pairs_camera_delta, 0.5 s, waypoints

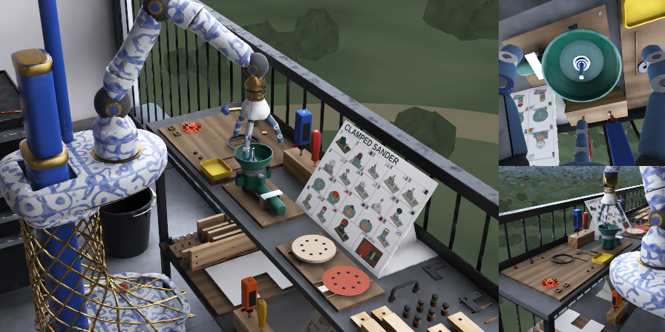R 15 -74 2346, -2 87 50, 31 -47 83, 142, tips 0 -82 146, 71 41 146, -71 41 147. Base. Camera 1298, 0 -86 -50

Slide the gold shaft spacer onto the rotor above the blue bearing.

position x=-22 y=-42 z=+69 rotation rx=-0.1 ry=+0.0 rz=-0.1 grip=-25 thumb thumb_x=+0 thumb_y=+16 thumb_z=+0 index index_x=-16 index_y=-9 index_z=+0 middle middle_x=+15 middle_y=-9 middle_z=+0 | base forward=+0 left=+0 turn_left=+0.0
